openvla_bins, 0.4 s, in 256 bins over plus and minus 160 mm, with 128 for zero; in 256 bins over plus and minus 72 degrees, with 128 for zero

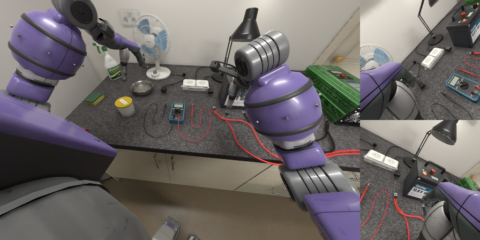R 191 -67 446, 0 66 75, 49 -66 58, 96, tips 15 -12 123, 21 106 124, 4 106 125, -13 107 122. L -177 -193 477, 0 66 75, -48 66 -58, 96, tips 15 12 123, 21 -106 124, 4 -106 125, -13 -107 122. Base. Head 29 49. Camera 520, 0 -66 -75

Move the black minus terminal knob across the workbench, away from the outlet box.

128 128 128 128 128 128 255 128 128 128 128 128 128 128 128 128 128 128 128 128 128 128 128 128 128 255 128 128 128 128 128 128 128 128 128 128 128 128 126 137 128 128 128
